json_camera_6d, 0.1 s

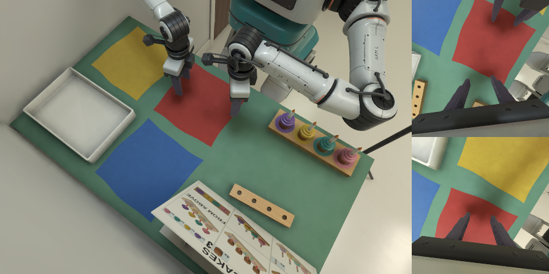R -81 -187 887, -1 37 93, 34 -87 35, 61. L 88 -107 798, 1 37 93, 2 -93 37, 62. Base. Camera 1590, 0 -37 -93
{"right": {"position": [-0.081, -0.187, 0.887], "rotation": [-0.940, -0.319, 0.118, 0.340, -0.874, 0.346], "gripper": 0.061}, "left": {"position": [0.088, -0.107, 0.798], "rotation": [-1.000, -0.013, 0.012, 0.017, -0.929, 0.370], "gripper": 0.062}, "base": [0.000, 0.000, 0.000]}

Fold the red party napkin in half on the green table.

{"right": {"position": [-0.080, -0.182, 0.894], "rotation": [-0.907, -0.394, 0.148, 0.421, -0.843, 0.334], "gripper": 0.061}, "left": {"position": [0.080, -0.103, 0.816], "rotation": [-0.983, -0.169, 0.065, 0.181, -0.915, 0.360], "gripper": 0.062}, "base": [0.000, 0.000, 0.000]}
